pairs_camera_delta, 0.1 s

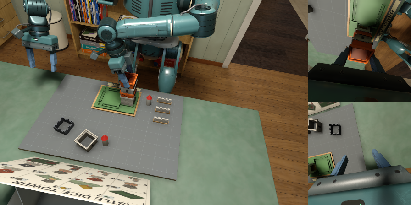R -427 -139 769, -15 87 47, -98 -18 3, 74. L -100 -94 786, 23 67 71, 17 -75 65, 59. Base. Camera 1520, 10 -63 -77

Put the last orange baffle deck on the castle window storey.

L: position x=+0 y=+3 z=+4 grip=-6 | base forward=+0 left=+0 turn_left=+0.0
